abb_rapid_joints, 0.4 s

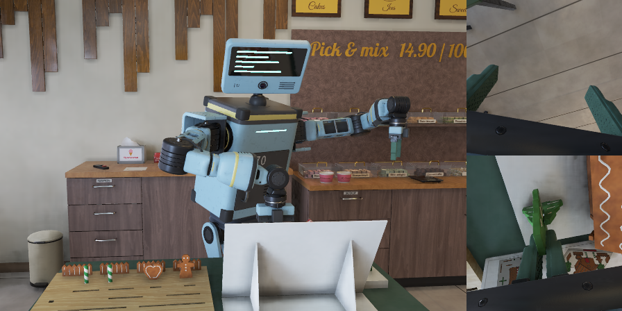R joints 96 57 -99 114 -99 79 -87, 411 -278 933, 0 0 -100, 58 82 0, 7. L joints 111 72 -78 102 97 -108 52, 415 431 1151, 0 -1 -100, -35 94 0, 110. Torso joints 494. Base. Camera 1323 -1241 1367, -75 65 -12, 66 76 0
T_ROB_R: MoveAbsJ [96.3,57.3,-98.6,114.0,-99.3,78.7,-86.9], vmax, fine, tool0;
T_ROB_R: g_MoveTo 6.7;
T_ROB_L: MoveAbsJ [110.6,72.0,-77.8,102.3,97.1,-108.3,52.4], vmax, fine, tool0;
T_ROB_L: g_MoveTo 110.0;
Set_torso [494.2];
Set_base [0.0,0.0,0.0];

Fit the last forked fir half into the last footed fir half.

T_ROB_R: MoveAbsJ [95.4,57.0,-98.9,113.5,-100.2,77.8,-86.9], vmax, fine, tool0;
T_ROB_R: g_MoveTo 7.7;
Set_base [-0.1,-0.1,0.0];
